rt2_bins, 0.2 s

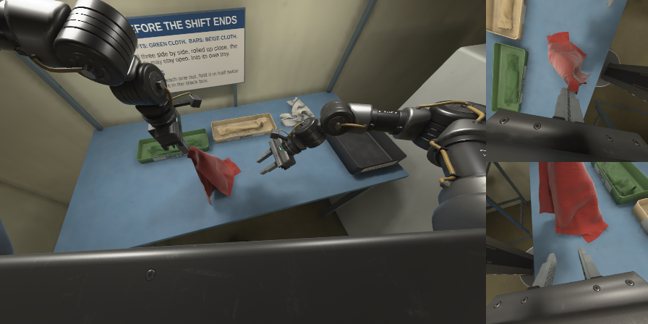R 436 -91 142, -10 68 -73, 99 15 0, 42. L 425 155 282, 2 -11 -99, -97 -22 0, 2. Base. Head -3 57. Camera 120 -4 670, 54 -3 -84, -5 -100 0

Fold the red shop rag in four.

0 127 128 131 144 130 125 158 123 128 156 121 126 127 255 128 128 128 128 128
